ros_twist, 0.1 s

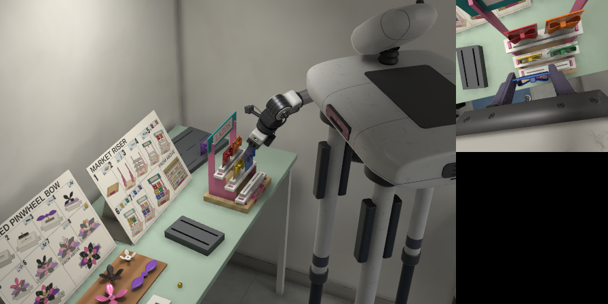R 539 258 989, 29 34 -90, 74 -67 -1, 59. Base. Camera -1135 778 2113, 81 -22 -54, -26 -97 0

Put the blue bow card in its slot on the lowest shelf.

twist: {linear: {x: -0.010, y: 0.004, z: -0.189}, angular: {x: 0.00, y: 0.00, z: 0.00}}
gripper: {position: 0.049}
cmd_vel: {linear: {x: 0.000, y: 0.000}, angular: {z: 0.00}}
